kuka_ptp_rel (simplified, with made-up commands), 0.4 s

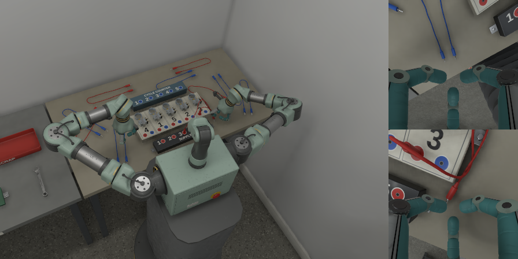R joints 91 79 -108 116 -115 67 -65, 425 -383 39, 23 19 -96, -6 -98 -21, 22, tips 0 -19 133, 16 10 132, -17 10 133. L joints 105 43 -94 127 -112 107 -41, 384 168 187, 0 0 -100, 0 -100 0, 23, tips 0 20 132, 17 -10 132, -17 -10 132. Torso joints 378. Base. Camera -482 404 1540, 47 -34 -81, -44 -89 11

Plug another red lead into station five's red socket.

R: PTP_REL {A1 -2.19, A2 -4.45, A3 -0.54, A4 -4.93, A5 2.93, A6 -0.11, A7 -0.98}
R: GRIP(22.2)
L: PTP_REL {A1 -0.02, A2 -0.01, A3 -0.04, A4 -0.12, A5 0.00, A6 -0.02, A7 -0.10}
L: GRIP(23.4)
